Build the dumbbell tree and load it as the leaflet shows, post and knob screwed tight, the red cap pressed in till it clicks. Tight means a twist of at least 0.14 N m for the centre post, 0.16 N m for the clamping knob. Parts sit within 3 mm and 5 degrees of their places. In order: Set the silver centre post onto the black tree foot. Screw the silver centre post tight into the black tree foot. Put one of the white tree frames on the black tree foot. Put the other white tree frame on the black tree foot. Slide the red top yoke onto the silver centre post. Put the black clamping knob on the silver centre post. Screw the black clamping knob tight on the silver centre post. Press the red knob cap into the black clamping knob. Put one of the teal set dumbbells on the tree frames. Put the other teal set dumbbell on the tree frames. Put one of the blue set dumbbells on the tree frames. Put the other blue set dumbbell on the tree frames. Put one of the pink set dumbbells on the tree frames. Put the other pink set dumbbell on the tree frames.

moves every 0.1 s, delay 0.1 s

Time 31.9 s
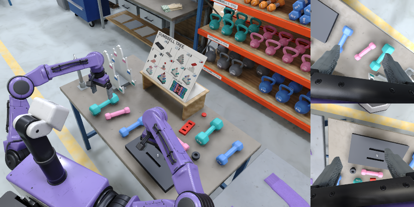C545 R495721397500600500412500548094e522674317 L427717488500600500412500548094e360659437

hold
R500498500 L500498500
R500492500e500492500 L500492500e500492500
R500483500e500483500 L500483500e500483500
R500475500e500475500 L500474500e500476500
R499469499e498472500 L499469499e501473499
R499469499e498472500 L499469500e501474499
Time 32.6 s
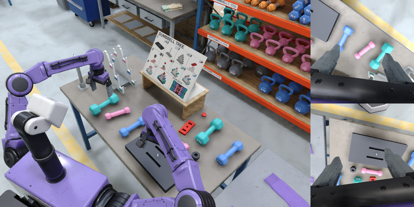C545 R496715397500600500412500548094e521669317 L427712488500600500413500548094e360654437

R500472500e499474500 L500473500e500475499
R500476500e500476500 L500477500e500476500
R500477500e500476500 L500477500e500476500
R500477500e500476500 L500477500e500476500
R500477500e500476500 L500476500e500476500
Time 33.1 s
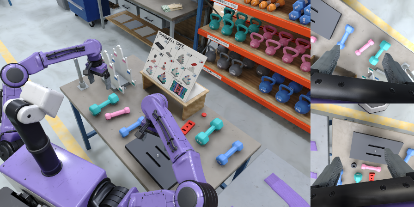C545 R495703397500600500412500548094e521657317 L427700488500600500413500548094e361642437

R500478500e501477500 L500478500e500476501
R500484500e503480501 L500484500e499478502
L500492500
R500498500
hold
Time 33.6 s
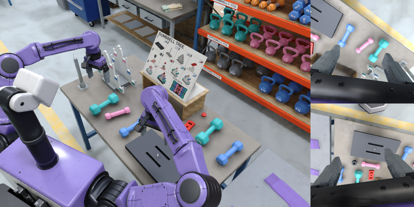C545 R495694397500600500412500548094e522647318 L427691488500600500412500548094e360632437

hold
hold
hold
B500500501
B500500507
B500500517
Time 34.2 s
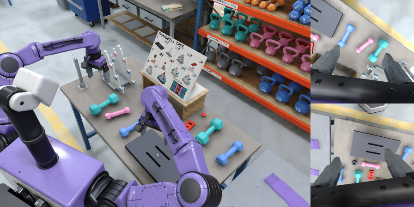C545 R495695397500600500412500548094e522647318 L427691488500600500412500548094e360632437

B500500529
R498499501 L498500501 B500500541
L497500501 B500500551
B500500560
R499500501 B500500567
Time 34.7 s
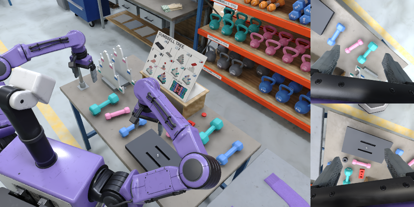C545 R488694410500600500407500536094e524647332 L407691490500600500407500536094e350632432

L499499499 B500500573
B500500577
R499499500 B500500579
L499500500 B500500580
B500500579
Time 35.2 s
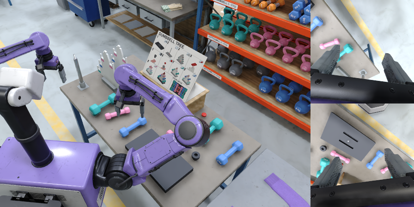C545 R467694431500600500400500509094e524647365 L367691486500600500400500509094e329632414

B500500576
B500500571
B500500565
B500500557
B500500548
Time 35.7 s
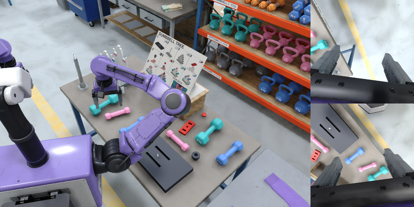C545 R442694445500600500402500482094e514647398 L331691472500600500402500482094e313632392

B500500538
R502500500 L502500500 B500500527
B500500515
L503499501 B502500505
R502500499 L502499501 B508500500
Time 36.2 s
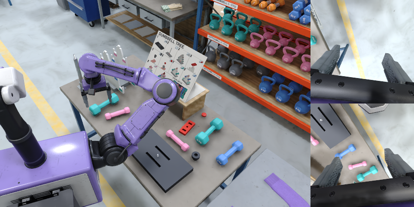C545 R432694449500600500404500472094e507647411 L318691464500600500404500472094e308632381

B518500499
B529500499
B538500499
B547500500
B554500500
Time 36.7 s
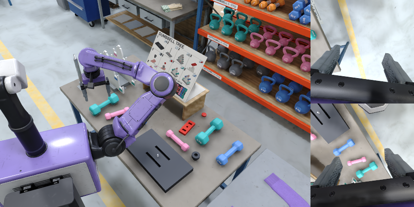C545 R429694461500600500404500472094e504647422 L315691477500600500404500472094e305632392

B560500500
B565500500
B569500500
B570500500
B569500500
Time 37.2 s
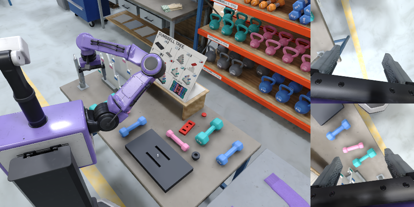C545 R419694494500600500404500472094e495647453 L306691509500600500404500472094e296632423

B568500500
B565500500
B559500500
B553500500
B546500500
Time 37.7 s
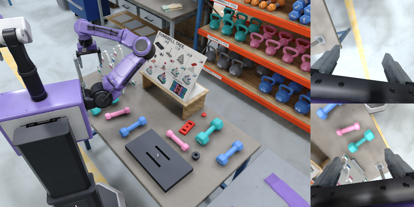C545 R409695527500600500404500472094e485647487 L296691543500600500404500472094e287632456

B537500500
B527500500
R501499497 B517500500
B508500500
B501500497
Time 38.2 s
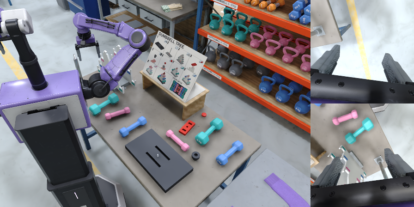C545 R405695542500600500404500472094e480647504 L292691558500600500404500472094e282632474

B499500491
B499500483
B500500476
L501501502 B500500469
R501500501 B500500462
